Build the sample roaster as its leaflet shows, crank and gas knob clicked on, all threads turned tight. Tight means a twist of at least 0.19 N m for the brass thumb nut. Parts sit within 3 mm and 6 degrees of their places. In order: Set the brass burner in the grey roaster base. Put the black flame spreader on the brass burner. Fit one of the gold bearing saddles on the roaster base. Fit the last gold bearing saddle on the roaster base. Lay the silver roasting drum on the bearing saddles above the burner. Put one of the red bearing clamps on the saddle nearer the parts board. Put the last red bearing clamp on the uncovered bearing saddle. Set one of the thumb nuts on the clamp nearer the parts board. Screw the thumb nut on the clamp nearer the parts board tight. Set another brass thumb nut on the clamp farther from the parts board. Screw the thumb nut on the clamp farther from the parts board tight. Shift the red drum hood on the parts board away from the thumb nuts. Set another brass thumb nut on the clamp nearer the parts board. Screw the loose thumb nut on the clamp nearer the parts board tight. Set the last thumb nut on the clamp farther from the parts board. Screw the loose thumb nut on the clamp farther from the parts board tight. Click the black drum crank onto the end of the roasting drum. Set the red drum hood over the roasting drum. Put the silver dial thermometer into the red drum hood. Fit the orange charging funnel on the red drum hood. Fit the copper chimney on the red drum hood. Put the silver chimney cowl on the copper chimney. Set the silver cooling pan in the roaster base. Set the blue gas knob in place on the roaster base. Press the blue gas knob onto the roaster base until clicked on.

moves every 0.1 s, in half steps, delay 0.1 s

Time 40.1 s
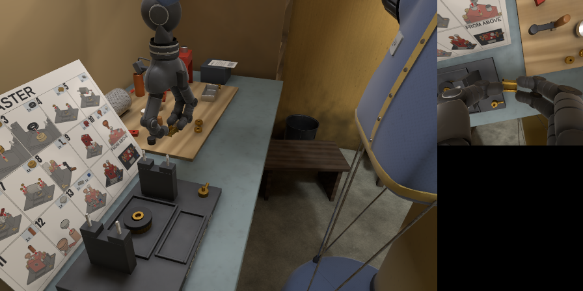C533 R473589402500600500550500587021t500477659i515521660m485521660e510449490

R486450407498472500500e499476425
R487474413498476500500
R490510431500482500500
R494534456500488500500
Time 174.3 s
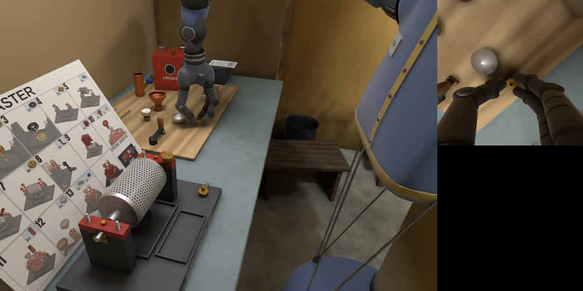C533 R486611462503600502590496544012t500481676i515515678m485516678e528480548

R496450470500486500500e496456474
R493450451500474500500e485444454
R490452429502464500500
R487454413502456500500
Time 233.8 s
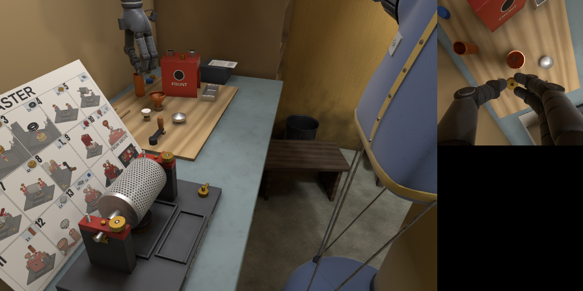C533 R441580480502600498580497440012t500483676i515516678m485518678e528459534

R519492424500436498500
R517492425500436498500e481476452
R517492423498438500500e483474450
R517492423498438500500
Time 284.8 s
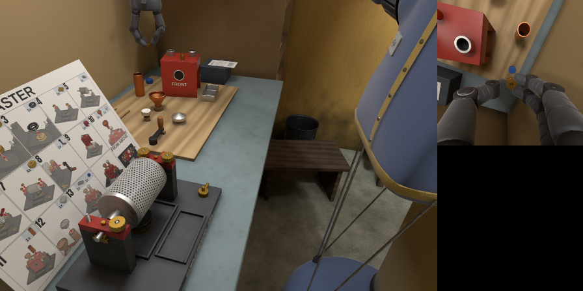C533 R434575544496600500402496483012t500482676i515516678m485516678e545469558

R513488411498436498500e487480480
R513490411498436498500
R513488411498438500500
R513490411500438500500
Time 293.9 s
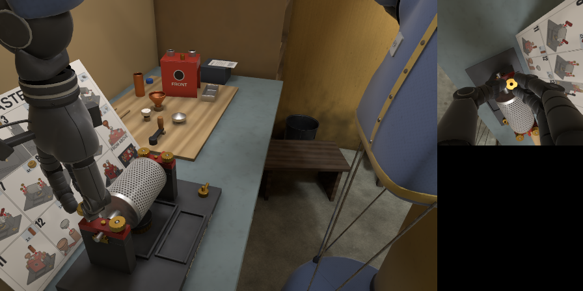C533 R451582332498600502427497568012t500482676i515516678m485516678e504460423

R502506500
R502506500
R502506502
R502506502
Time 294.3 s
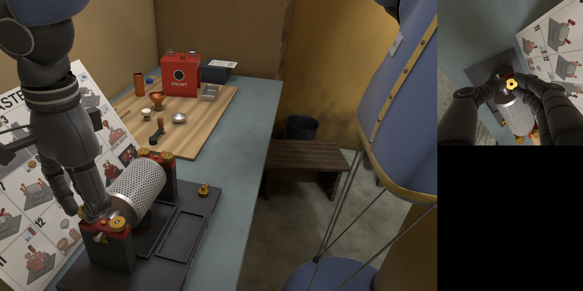C533 R451584332498600502427497568012t500482676i515516678m485516678e503461423

R504508499
R504508499
R502504500
hold
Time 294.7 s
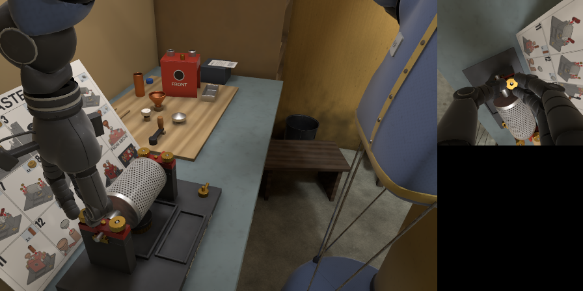C533 R451586332498600502427497568012t500482676i515517678m485516678e503462423

hold
Rt500504499i500496499m500497499
Rt500501500i500499500m500499500
Rt500499500i500501500m500501500
Rt500497500i500503500m500503500
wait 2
Ri500501500
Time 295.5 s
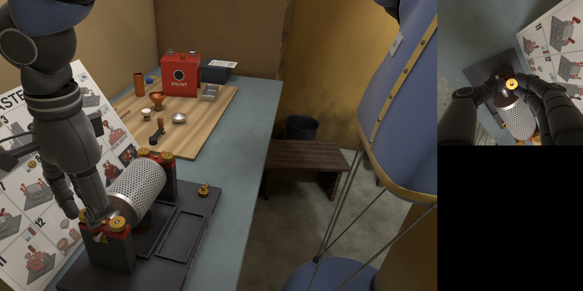C533 R451586332498600502427497568018t500479676i515520678m485519679e503462422

hold
R502496502500496500500m500502500
R502492502495490497500
R500490500495488495500t500499500
R500492502
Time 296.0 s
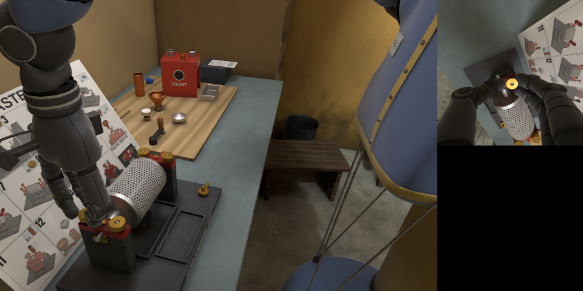C533 R451585332499600500424499565019t500479676i515520678m485521679e503462424

R502496500498498500500
hold
hold
Rt500505500i500494500m500494500
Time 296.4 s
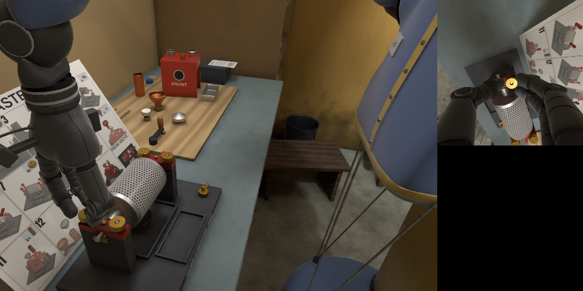C533 R451585332500600499422500563020t500478677i515520678m485521679e503461425

hold
Rt500505500i500494500m500494499
Rt500502500i500499499m500499499
Rt500510496i500491496m500490496
Rt500522489i500482492m500482492
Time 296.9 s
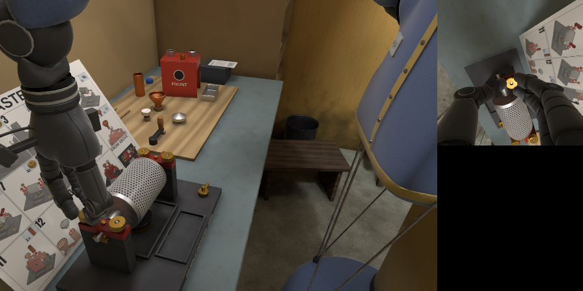C533 R451585332500600499422500563012t500482677i515516679m485517679e503461425

Rt500529484i500476489m500476489
Rt500521489i500482492m500481492
R504502499500520500500i500482492
R504502497500560500500t500518490m500481491
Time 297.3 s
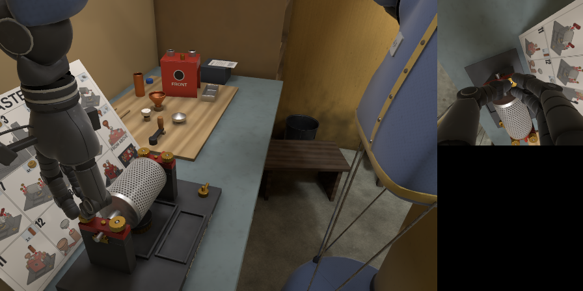C533 R451585332499600499422500563000t500491673i515512677m485513677e503461425

R504502497500592500500i500481491
R504502497500604500500t500519490m500480491
R502502498500606500500t500520489i500480490
R502502498500608500500m500479490
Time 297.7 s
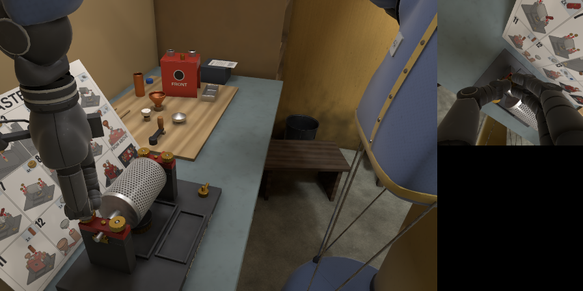C533 R450585332499600500480500598000t500491673i515512677m485512677e498470428

R504502497500606500500t500521488i500479490
R504502497500604500500
R504502497500602500500
R504502497498602500500
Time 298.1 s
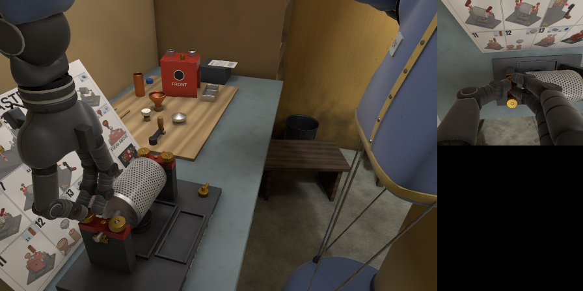C533 R450585333499600500546500589000t500491673i515512677m485512677e495477430

R504502497498602500500
R504502497500600500500
R504502497500598500500
R504502497498598500500e492526501
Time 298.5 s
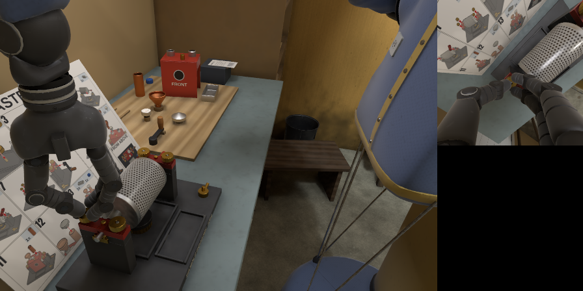C533 R450585333499600500597501524000t500491673i515511677m485512677e492487432

R504502497498598500500e496514501
R504502497498598500500e498508498
R504502497500598500500e498510502
R504502497500598500500e498510500
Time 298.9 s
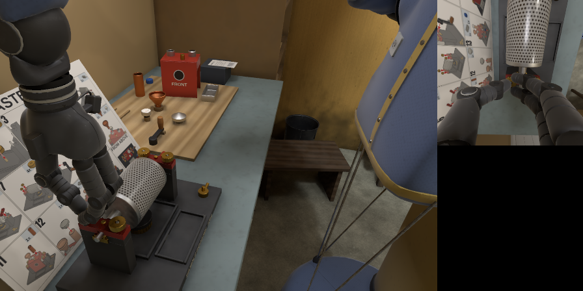C533 R450585333499600500592500462000t500491673i515511677m485512677e492487432

R504502497498598500500e498506500
R504502497498596500500e498506502
R504502497498596500500e498506498
R506502497500598500500e498508500
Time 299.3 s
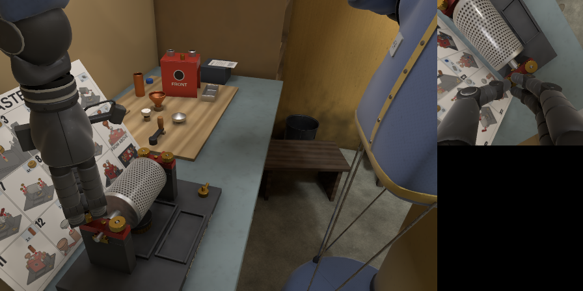C533 R450585333500600500544500410000t500490673i515511677m485512677e492488432

R506502497500598500500e498508502
R506502497498598500500e498506500
R506502497498598502500e498506502
R506502497500596502500e498510502
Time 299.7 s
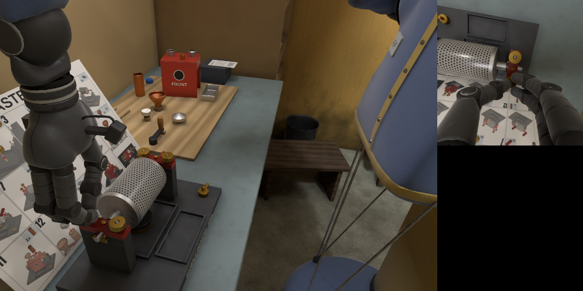C533 R450585333500600500465500406000t500490673i515511677m485512677e492488433

R506502497500596500500e498510502
R506502497498598500500e498506500
R506502497498598500500e498506500
R506502497500582500500e500506498
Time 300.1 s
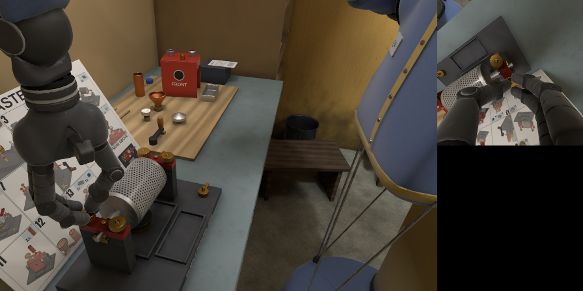C533 R451585333500600500416500445000t500490673i515511677m485512677e492488433

R506502497500546500500
hold
hold
R506494497t500522487i500479489m500479489e503490493
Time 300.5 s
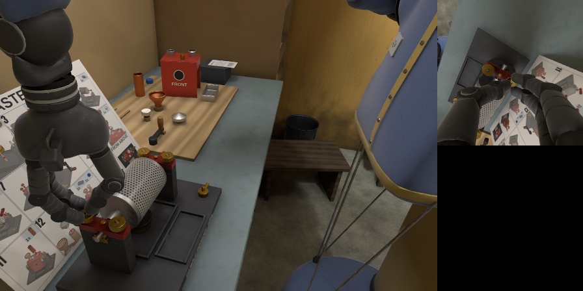C533 R451585333500600500402499480000t500491673i515511677m485512677e492488433

R506488497500494500500t500517491i500484492m500484492e507474495
R506486497500462500500t500502498i500497497m500496497e520434487
R506484499500426500500t500490503i500507501m500507501e526422486
R504484501500408500500t500487503i500510501m500509501e522440487
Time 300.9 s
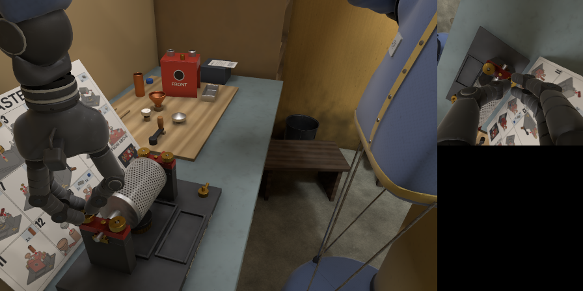C533 R451585333500600499405500469000t500490673i515511677m485512677e494481432

R502492502500402500500t500487504i500510502m500509501e518458483
R499500504500402500500t500494502i500505501m500505501
R498500502500408500500m500501500
R498498502500414500500
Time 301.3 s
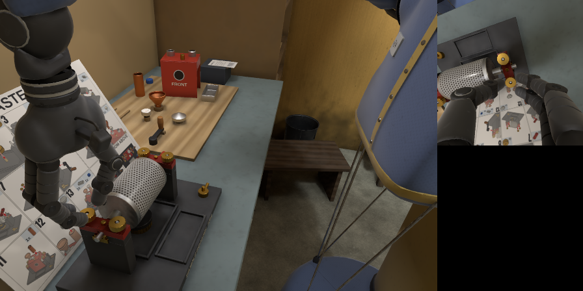C533 R451583333500600499456499410021t500477677i515521678m485522678e499468429

R500496502500408500500t500501500
R500496502500400500500
R500496500500396500500
R500498500500396500500
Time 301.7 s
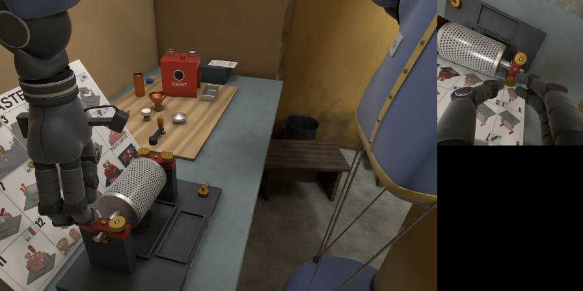C533 R450583333500600499516499401021t500478677i515521678m485521678e502463427

R500498500502402500500e524466472
R500496500502408500500e519476477
R502496498500414500500e505496493
R502498500500416500500e496508501
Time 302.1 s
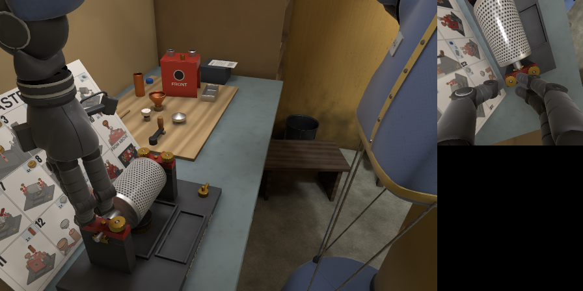C533 R450583333500600500579500438020t500478677i515521678m485521678e506456422

R500498500500416500500e494510501
R502496498500416500500e496506501
R504498497500416500500e496508501
R504498499500414500500e496508499
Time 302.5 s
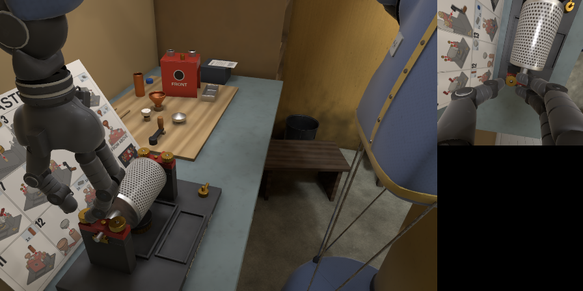C533 R450583333499600500600501497020t500478677i515521678m485521678e506456422

R502498500500414498500e496508499
R502496500500416498500e499504496
R502498498500416500500e498508498
R504496497500416502500e499504496
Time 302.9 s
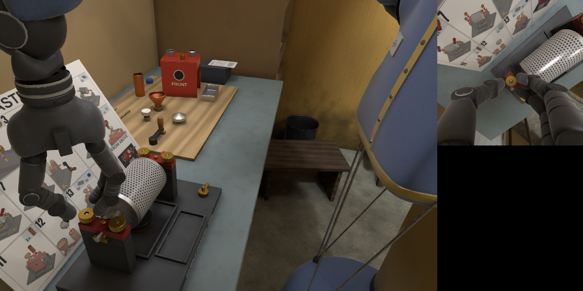C533 R450583332500600500577500564020t500478677i515521678m485521678e506457422

R504496499500416500500e498504498
R504496501500416500500e492510503
R504498501500416500500e494508501
R504498499500414500500e496508499
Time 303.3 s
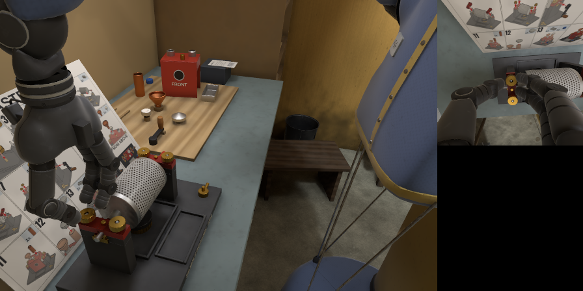C533 R450583332500600500524500597020t500478677i515521678m485521678e506457423

R504498499500414500500e498504498
R504498501500416500500e498504498
R504500501500416500500e503498493
R504504501500416500500e499504496
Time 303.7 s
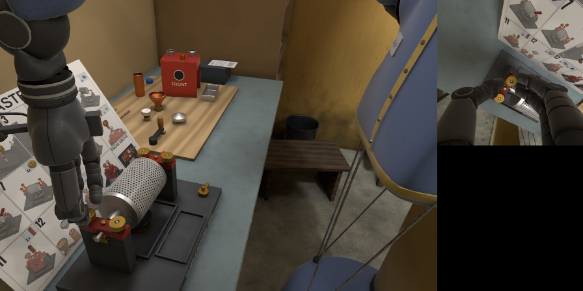C533 R451583332499600500469500595020t500478677i515521678m485521678e506457423

R502504502500418500500e497506496
R502508502500444498500e492514501
R504508499500476500500e486522504
Re488520504
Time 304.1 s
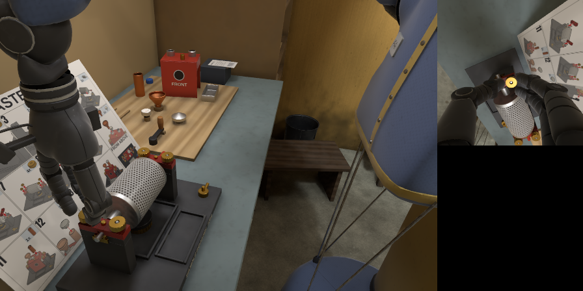C533 R451585332500600500423500564020t500478677i515521678m485521678e506457422

R502500502
R502498502500502500500
hold
hold
